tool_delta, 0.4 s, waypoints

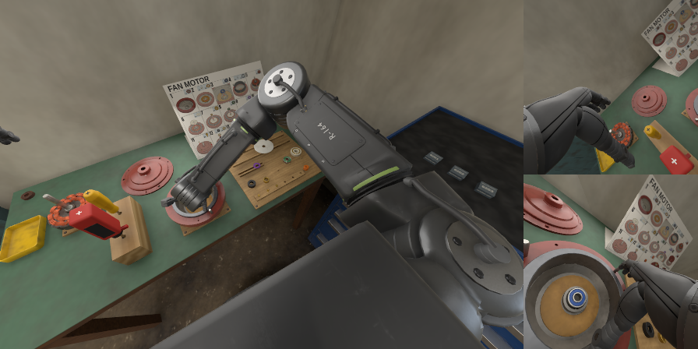R -191 518 316, -2 100 7, -16 -7 99, 81, tips 12 -31 88, 17 112 88, 3 111 91, -10 111 88, -26 105 71. L -445 218 204, 0 100 0, 46 0 -89, 81, tips 13 10 103, 18 -89 104, 3 -90 105, -11 -90 102, -24 -88 86. Base. Camera 569, 0 80 60, 100 0 0

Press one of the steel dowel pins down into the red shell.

R499497511506500500500t500501502i501483511m500500500r500500500l500501499 L500499500 B500500500
